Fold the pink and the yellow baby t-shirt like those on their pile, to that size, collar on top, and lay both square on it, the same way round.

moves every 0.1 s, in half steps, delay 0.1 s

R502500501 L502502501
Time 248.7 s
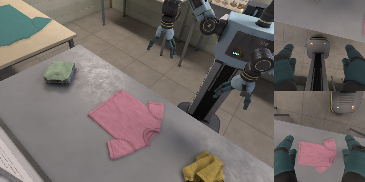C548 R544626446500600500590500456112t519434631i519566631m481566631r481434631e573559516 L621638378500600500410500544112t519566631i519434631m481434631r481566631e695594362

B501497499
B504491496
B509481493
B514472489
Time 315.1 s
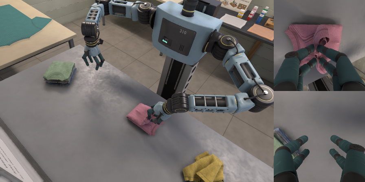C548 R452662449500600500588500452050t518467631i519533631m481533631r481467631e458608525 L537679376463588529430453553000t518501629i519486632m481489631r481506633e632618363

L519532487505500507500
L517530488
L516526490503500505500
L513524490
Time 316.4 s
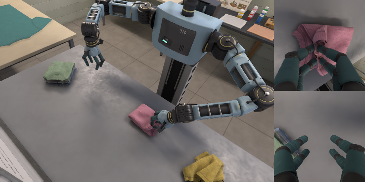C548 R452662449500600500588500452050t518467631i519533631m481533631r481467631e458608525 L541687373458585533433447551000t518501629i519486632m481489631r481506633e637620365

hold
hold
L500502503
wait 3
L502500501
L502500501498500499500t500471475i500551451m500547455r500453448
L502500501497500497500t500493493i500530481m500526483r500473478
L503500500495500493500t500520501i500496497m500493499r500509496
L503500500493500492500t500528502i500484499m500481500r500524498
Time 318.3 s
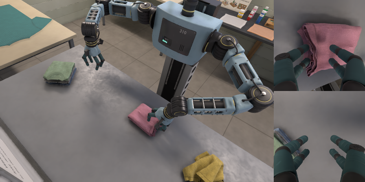C548 R452662449500600500588500452050t518467631i519533631m481533631r481467631e458608525 L542686372473594521425466557044t518530631i519470631m481470631r481531631e632619363

L503498500484500482500
L503498500485500483500
L503498500487500484500
L503498500489500486500
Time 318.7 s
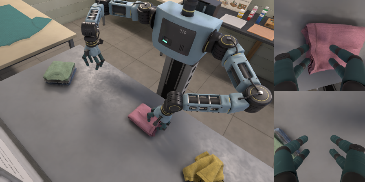C548 R452662449500600500588500452050t518467631i519533631m481533631r481467631e458608525 L542686372483598513422478559044t518530631i519470631m481470631r481531631e627617362

L503498500490500490500
L502500501493500492500
hold
hold
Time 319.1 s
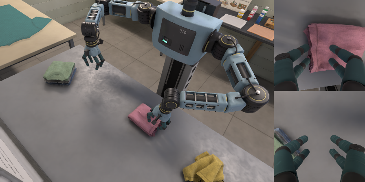C548 R452662449500600500588500452050t518467631i519533631m481533631r481467631e458608525 L543685372488599509421485560044t518530631i519470631m481470631r481531631e624617361

hold
hold
R505500497t500505499i500493499m500493499r500507499 L503496500
R511500493500502500500t500520495i500471492m500471492r500529492 L503490500498500499500
R521500484t500508498i500489498m500489498r500511498 L504480498
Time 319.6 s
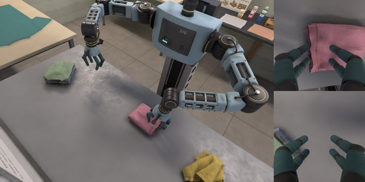C548 R452662449500600500588500452048t518468631i519532631m481532631r481468631e458608525 L542685372489599508421486560044t518530631i519470631m481470631r481531631e623617361

R529502477498504499500t500497501i500504501m500504501r500496501 L506470499498500496500
R538502469498504499500 L506462499497500495500
R542502464497504497500 L507458498
R547502461497504497500 L507458498497500495500
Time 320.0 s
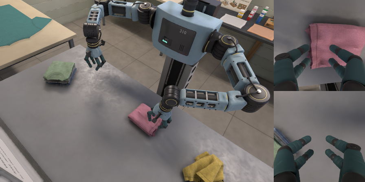C548 R455662446501600500587499451035t518473631i519524630m481524630r481476630e457609523 L543681371490599507421488560044t518530631i519470631m481470631r481531631e624615361

R548502459498506496500 L510458498497500495500
R550502458498506496500 L511462499
R552504455498506496500i500501500m500501500 L514466496495500496500
R558508451495506496500 L518468497
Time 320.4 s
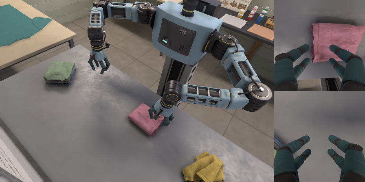C548 R462662440502600499586497448041t518471631i519528631m481528631r481472631e455611517 L544675371493600506421491560044t518530631i519470631m481470631r481531631e624613360

R563514445495506496500 L522470495497498497500
R569518440495506496500 L528470494498496496500
R574522437497506495500 L532470492498496496500
R580524433495506493500 L536470493498494496500
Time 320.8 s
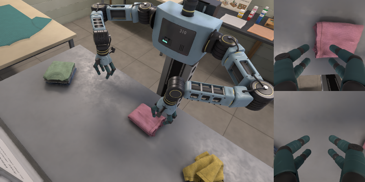C548 R471663432504600497584495446042t518471631i519529631m481529631r481472631e454613508 L547670370494600504420493560044t518530631i519470631m481470631r481531631e626611360

R584528429495506493500e504520419 L541470494498494496500
R585530427495506493500e508520417 L542468493498494496500
R586532426495506493500 L543470494498494496500
R588532427495508493500 L545470493498492496500
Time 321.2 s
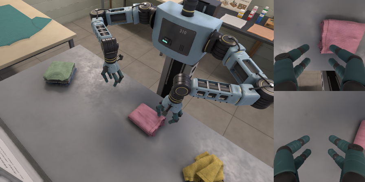C548 R483667421507600495582492443042t518471631i519529631m481529631r481472631e455616496 L553665369496600503418495557044t518530631i519470631m481470631r481531631e631609361

R586534426494508495500 L546472494498492496500
R585532427494508495500 L545474493498492496500
R582534430494506495500 L545474493498494496500
R579532435495506493500 L542476493498494496500
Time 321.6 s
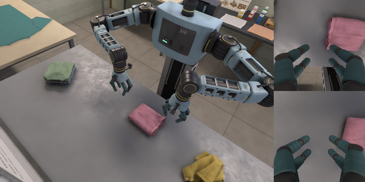C548 R496672410509599493579488440042t518471631i519529631m481529631r481472631e458620483 L559660368498600501416497554044t518530631i519470631m481470631r481531631e637607363

R573532438495506493500 L541478494497494497500
R567528443494506495500 L537482496498494499500
R560526448 L534484496498494499500
R552524458495504496500 L531486497500494497500
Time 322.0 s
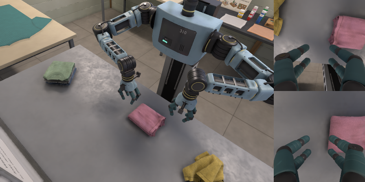C548 R508676400512599491577485438042t518471631i519529631m481529631r481472631e464624472 L566657366499600500414499552044t518530631i519470631m481470631r481531631e642605365

R545520464 L525488497
R533514472497502497500 L520492498
R522510482497502497500 L513494500498498499500
R513506490
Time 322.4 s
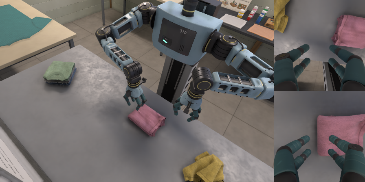C548 R515680394514598489576482437042t518471631i519529631m481529631r481472631e469626466 L570655366500600500413500549044t518530631i519470631m481470631r481531631e646605367

hold
hold
hold
hold
hold
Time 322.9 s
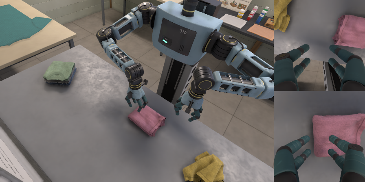C548 R517680392514598488575481437042t518471631i519529631m481529631r481472631e470627465 L571654366500600500413500549044t518530631i519470631m481470631r481531631e647604367

hold
R497502503
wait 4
R502506501
R502512501
